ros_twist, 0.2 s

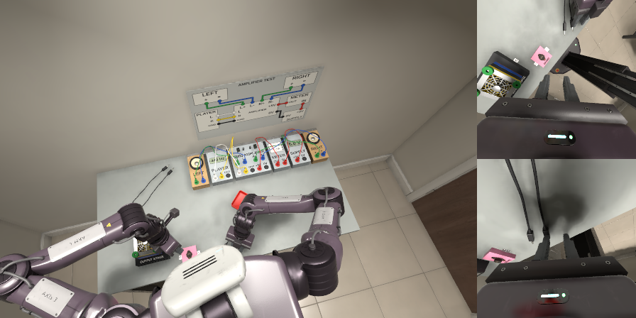R 240 -75 827, -34 28 -90, -62 -78 -1, 27. L 279 138 1046, -20 -21 -96, -81 -52 29, 27. Base. Camera 69 -29 2067, 43 -13 -89, -28 -96 0

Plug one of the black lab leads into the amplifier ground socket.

right_twist: {linear: {x: 0.001, y: -0.004, z: 0.034}, angular: {x: 0.00, y: 0.00, z: 0.00}}
right_gripper: {position: 0.027}
left_twist: {linear: {x: 0.000, y: 0.000, z: 0.000}, angular: {x: 0.00, y: 0.00, z: 0.00}}
left_gripper: {position: 0.027}
cmd_vel: {linear: {x: 0.000, y: 0.000}, angular: {z: 0.00}}
